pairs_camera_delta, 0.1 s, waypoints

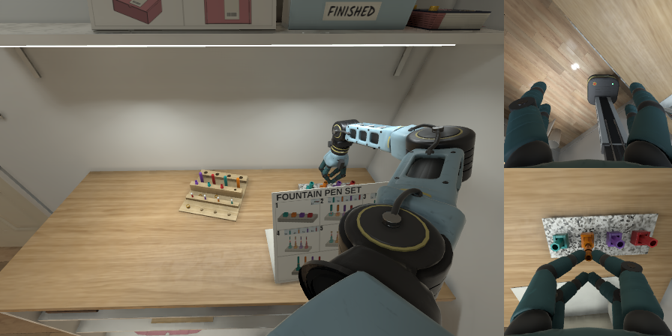R 319 40 794, 2 76 65, 100 -2 -1, 5, tips 19 -10 131, 19 11 131, -19 6 130, -19 -6 130. L -477 168 255, 0 75 66, 70 -47 54, 112, tips 19 66 131, 19 -66 131, -19 -66 131, -19 66 131. Base. Head -46 41. Camera 681, 0 -75 -66

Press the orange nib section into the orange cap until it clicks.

R: position x=+0 y=+15 z=+13 rotation rx=+0.1 ry=-0.7 rz=+0.7 grip=-5 thumb thumb_x=+0 thumb_y=+8 thumb_z=-3 index index_x=+0 index_y=-14 index_z=-6 middle middle_x=+0 middle_y=-9 middle_z=-5 ring ring_x=+0 ring_y=+9 ring_z=-5 | L: position x=+0 y=+0 z=+0 rotation rx=+0.1 ry=+0.0 rz=+0.0 | base forward=+0 left=+0 turn_left=+0.0 | head pan=+1.0 tilt=-0.1
